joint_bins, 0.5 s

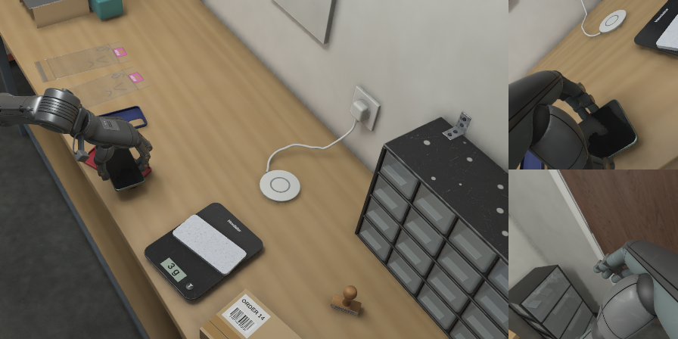R joints -6 66 97 87 -16 46, 619 -577 223, 58 68 -45, 79 -61 9, 114, tips 18 -13 147, 25 124 148, 5 125 149, -15 125 145, -33 123 122. L joints -3 34 128 7 -98 49, 463 476 58, -3 3 -100, -79 -62 1, 67, tips 18 -13 148, 28 -98 149, 7 -98 149, -12 -51 67, -26 -50 61. Torso joints 862. Camera 861 -404 1123, -7 66 -74, 98 17 7

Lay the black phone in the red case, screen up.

128 128 128 128 128 128 255 128 128 128 128 128 128 128 128 128 128 128 128 128 128 128 135 125 115 107 96 174 116 128 128 128 128 128 128 128 128 128 128 128 128 128 128 128 128
